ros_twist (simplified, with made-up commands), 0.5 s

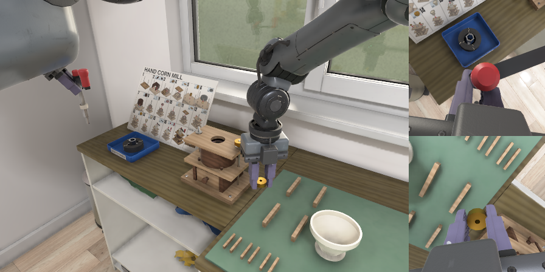R 259 -410 936, 0 0 -100, -42 91 0, 26. L 453 239 1044, 23 -52 -82, -91 -42 0, 15. Base. Camera -299 -462 1366, 83 28 -49, 30 -95 -3

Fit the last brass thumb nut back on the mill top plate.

right_twist: {linear: {x: 0.119, y: 0.136, z: 0.133}, angular: {x: 0.01, y: -0.01, z: 1.35}}
right_gripper: {position: 0.000}
left_twist: {linear: {x: 0.000, y: 0.000, z: 0.000}, angular: {x: 0.00, y: 0.00, z: 0.00}}
left_gripper: {position: 0.000}
cmd_vel: {linear: {x: 0.000, y: 0.000}, angular: {z: 0.000}}
